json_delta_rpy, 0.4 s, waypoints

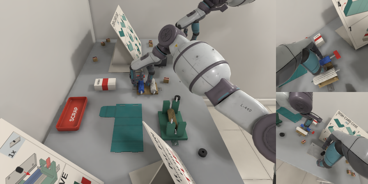R 722 -242 152, 0 0 -100, 93 36 0, 32, tips 22 22 153, 22 92 154, 9 56 78. L 864 -7 34, 0 -1 -100, -92 -39 0, 21, tips 22 -30 153, 22 -86 155, 9 -56 86. Camera 652 580 482, 28 -73 -63, -93 -36 -1

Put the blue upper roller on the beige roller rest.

{"right": {"position": {"x": -0.2, "y": 0.0, "z": 0.6}, "grip": 0.14, "thumb": {"thumb_x": 1.7, "thumb_y": 20.8, "thumb_z": -3.9}, "index": {"index_x": 2.8, "index_y": -20.6, "index_z": -3.9}, "middle": {"middle_x": 0.0, "middle_y": 0.0, "middle_z": -0.1}}, "left": {"position": {"x": -0.7, "y": 0.4, "z": 31.6}, "grip": 0.16, "thumb": {"thumb_x": -0.3, "thumb_y": -0.7, "thumb_z": 0.4}, "index": {"index_x": -0.3, "index_y": 0.8, "index_z": 0.3}, "middle": {"middle_x": 0.0, "middle_y": 0.3, "middle_z": 4.5}}}
